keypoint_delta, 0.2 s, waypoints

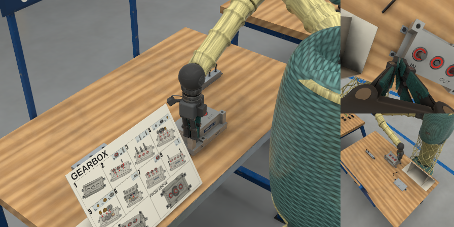R 48 1149 1409, 0 100 0, 51 0 86, 5. Base. Camera 1242, -1 60 80, 100 2 0

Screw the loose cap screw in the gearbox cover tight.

R500500500494500491506501511 B500500500
